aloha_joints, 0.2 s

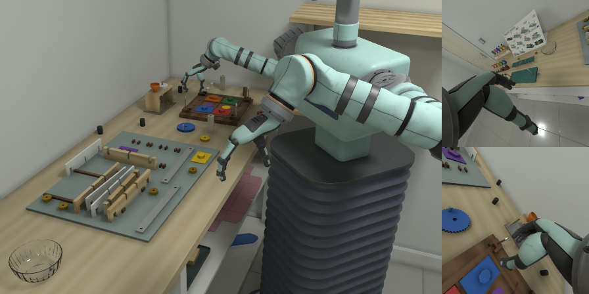R joints -29 41 57 99 85 -84 14, 188 -681 113, 1 0 -100, 87 -49 0, 46, tips 13 10 105, 18 69 105, 3 69 105. L joints 71 88 -42 113 108 -94 74, 484 315 362, 0 0 -100, -100 0 0, 81, tips 13 10 103, 18 -89 104, 3 -90 105. Torso joints 294. Base. Camera 860 995 828, -38 -79 -48, -91 42 2
[1.233, 1.528, -0.732, 1.974, 1.887, -1.641, 1.286, 1.00, 0.013, 0.010, 0.103, 0.018, -0.089, 0.104, 0.003, -0.090, 0.105, -0.505, 0.724, 0.990, 1.735, 1.480, -1.473, 0.248, 0.57, 0.013, 0.010, 0.105, 0.018, 0.069, 0.105, 0.003, 0.069, 0.105, 0.294, 0.000, 0.000, 0.000]

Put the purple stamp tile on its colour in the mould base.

[1.233, 1.528, -0.732, 1.974, 1.887, -1.640, 1.285, 1.00, 0.013, 0.010, 0.103, 0.018, -0.089, 0.104, 0.003, -0.090, 0.105, -0.450, 0.762, 0.893, 1.780, 1.469, -1.477, 0.285, 0.57, 0.013, 0.010, 0.105, 0.018, 0.069, 0.105, 0.003, 0.068, 0.105, 0.294, 0.000, 0.000, 0.000]
